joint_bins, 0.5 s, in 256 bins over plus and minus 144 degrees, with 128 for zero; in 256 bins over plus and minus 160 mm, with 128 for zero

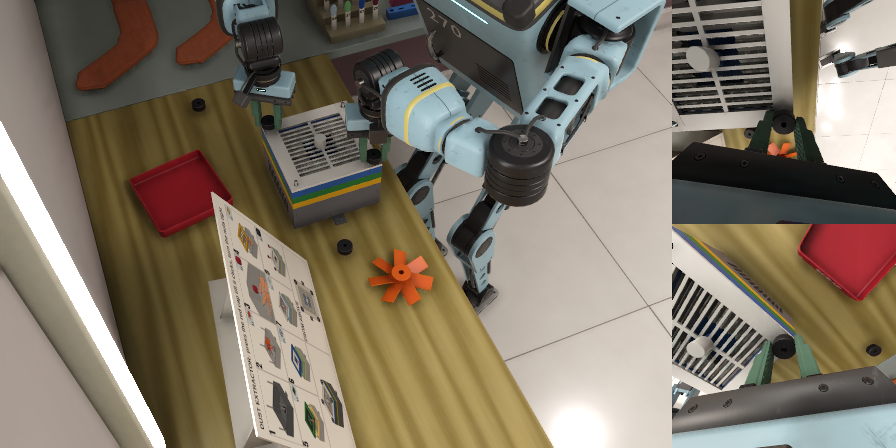R joints 113 39 -91 107 87 -88 30, 479 -166 143, 0 0 -100, 61 -79 0, 30. L joints 117 21 -96 117 89 -84 -30, 379 39 143, 0 0 -100, -81 59 0, 29. Torso joints 422. Base. Camera 1068 719 1240, -39 -44 -81, -76 65 0

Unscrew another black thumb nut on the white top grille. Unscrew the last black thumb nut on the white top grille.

128 128 128 128 128 128 73 0 128 128 128 128 128 128 184 2 127 128 128 128
